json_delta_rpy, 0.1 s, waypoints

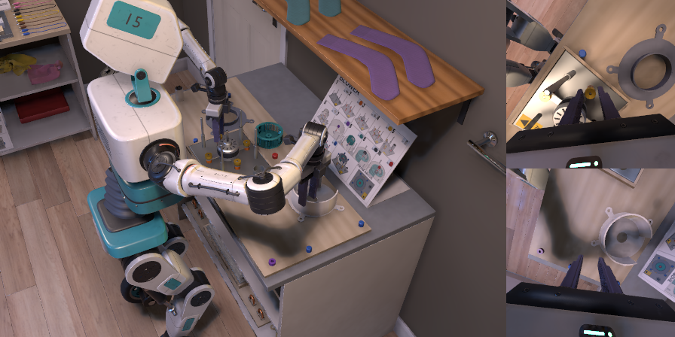R 448 -330 945, 0 0 -100, 96 28 0, 37. L 370 162 863, 0 0 -100, 66 75 0, 36. Base. Camera -227 -1247 2142, 34 64 -69, 89 -46 0

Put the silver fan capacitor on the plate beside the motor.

{"right": {"position": {"x": 0.1, "y": -0.4, "z": 0.2}}, "left": {"position": {"x": -0.7, "y": 0.2, "z": -0.1}, "rotation": {"roll": -0.2, "pitch": -0.2, "yaw": 28.0}}, "base": {"forward": -0.3, "left": 0.0, "turn_left": 0.0}}
